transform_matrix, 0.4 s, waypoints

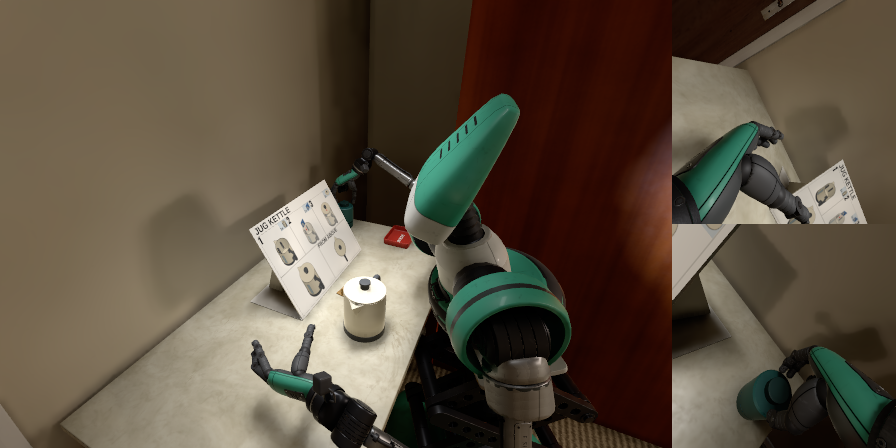R 361 -676 117, -1 0 -100, 100 -10 -1, 55, tips 15 12 124, 24 82 125, 6 83 125, -10 41 60, -22 40 55. L 504 140 174, 16 -98 13, -96 -12 27, 96, tips 15 12 123, 21 -106 124, 4 -106 125, -13 -107 122, -28 -104 102. Base. Camera 387 657 705, 1 -89 -46, -100 0 -2
right matrix: 0.097 0.995 -0.009 0.361 0.995 -0.097 0.003 -0.676 0.002 -0.009 -1.000 0.117; gripper: 0.055; thumb: 0.015 0.012 0.124; index: 0.024 0.082 0.125; middle: 0.006 0.083 0.125; ring: -0.010 0.041 0.060; little: -0.022 0.040 0.055
left matrix: 0.245 -0.957 0.156 0.504 0.168 -0.117 -0.979 0.140 0.955 0.266 0.132 0.174; gripper: 0.096; thumb: 0.015 0.012 0.123; index: 0.021 -0.106 0.124; middle: 0.004 -0.106 0.125; ring: -0.013 -0.107 0.122; little: -0.028 -0.104 0.102
base: 0.000 0.000 0.000

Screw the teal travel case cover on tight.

right matrix: -0.677 0.736 -0.007 0.362 0.736 0.677 0.005 -0.674 0.008 -0.002 -1.000 0.116; gripper: 0.053; thumb: 0.015 0.013 0.124; index: 0.024 0.080 0.125; middle: 0.006 0.080 0.125; ring: -0.010 0.039 0.064; little: -0.022 0.040 0.058
left matrix: 0.246 -0.957 0.156 0.504 0.168 -0.116 -0.979 0.140 0.955 0.267 0.132 0.173
